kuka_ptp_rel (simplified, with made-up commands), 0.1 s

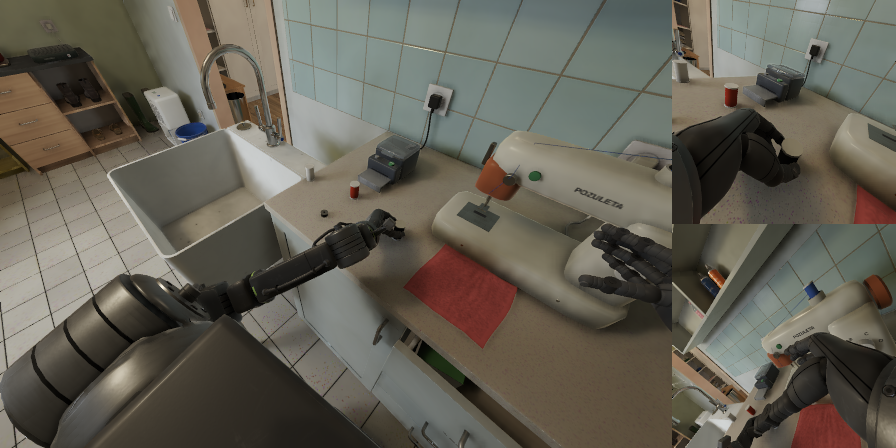R joints 17 60 -13 141 -129 34 -74, 444 -111 254, 17 97 -15, 98 -17 3, 81, tips 13 -10 103, 18 89 104, 3 90 105, -11 90 102, -24 88 86. L joints 10 32 -25 123 -2 -61 108, 544 159 36, 60 -58 -55, -70 -71 0, 13, tips 13 -21 104, 13 -56 105, 5 -36 60, -8 -34 53, -18 -33 48. Torso joints 730. Camera 117 46 500, 55 39 -74, 58 -81 0

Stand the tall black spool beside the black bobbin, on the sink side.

L: PTP_REL {A1 0.35, A2 0.81, A3 0.78, A4 1.19, A5 0.71, A6 -1.76, A7 0.39}
L: GRIP(0.0)
L: SET_middle({middle_x 0.0, middle_y 0.0, middle_z -1.2})
L: SET_ring({ring_x 0.1, ring_y -0.1, ring_z -1.3})
